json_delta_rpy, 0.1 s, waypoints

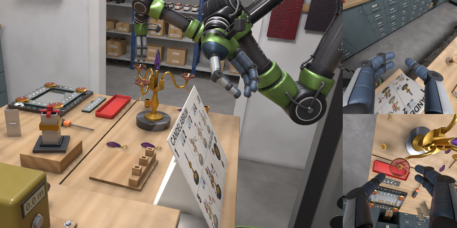R 682 -299 275, -3 1 -100, -24 97 2, 63, tips 0 -41 145, 12 40 147, -12 40 147. L 385 413 392, -45 62 -64, 82 57 -3, 22, tips 0 20 146, 12 -19 147, -12 -19 147. Base. Camera 535 1069 602, -1 -92 -39, -100 -3 9

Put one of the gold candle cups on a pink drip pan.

{"right": {"position": {"x": -26.6, "y": -10.0, "z": -8.9}, "rotation": {"roll": 1.7, "pitch": -4.8, "yaw": 0.4}, "grip": 0.43, "thumb": {"thumb_x": 0.0, "thumb_y": 2.0, "thumb_z": 0.0}, "index": {"index_x": 0.0, "index_y": -2.0, "index_z": 0.0}, "middle": {"middle_x": 0.0, "middle_y": -2.0, "middle_z": 0.0}}, "left": {"position": {"x": -0.2, "y": 0.2, "z": -0.4}, "rotation": {"roll": -0.2, "pitch": -0.2, "yaw": -0.5}, "thumb": {"thumb_x": 0.0, "thumb_y": -0.1, "thumb_z": 0.0}, "index": {"index_x": 0.0, "index_y": -0.3, "index_z": 0.0}, "middle": {"middle_x": 0.0, "middle_y": 0.1, "middle_z": 0.1}}, "base": {"forward": -0.4, "left": -0.3, "turn_left": -0.1}}
